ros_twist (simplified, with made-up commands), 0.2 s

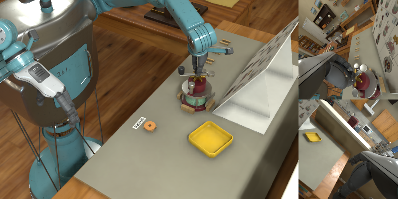R 433 -305 315, 0 0 -100, 100 0 0, 96, tips 15 -12 123, 21 106 124, 4 106 125. L 568 196 165, 0 0 -100, 58 -82 0, 17, tips 15 -30 124, 24 -62 126, 6 -62 125. Base. Camera 993 -702 944, -42 60 -68, 83 55 -3

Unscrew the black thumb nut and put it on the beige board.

right_twist: {linear: {x: 0.000, y: 0.000, z: 0.000}, angular: {x: 0.00, y: 0.00, z: 0.00}}
right_gripper: {position: 0.096}
right_thumb: {thumb_x: 0.000, thumb_y: 0.000, thumb_z: 0.000}
right_index: {index_x: 0.000, index_y: 0.000, index_z: 0.000}
right_middle: {middle_x: 0.000, middle_y: 0.000, middle_z: 0.000}
left_twist: {linear: {x: 0.002, y: -0.002, z: 0.000}, angular: {x: 0.00, y: 0.01, z: -0.07}}
left_gripper: {position: 0.003}
left_thumb: {thumb_x: -0.008, thumb_y: 0.071, thumb_z: 0.021}
left_index: {index_x: 0.007, index_y: -0.045, index_z: 0.014}
left_middle: {middle_x: 0.000, middle_y: -0.030, middle_z: 0.011}
cmd_vel: {linear: {x: 0.000, y: 0.000}, angular: {z: 0.00}}
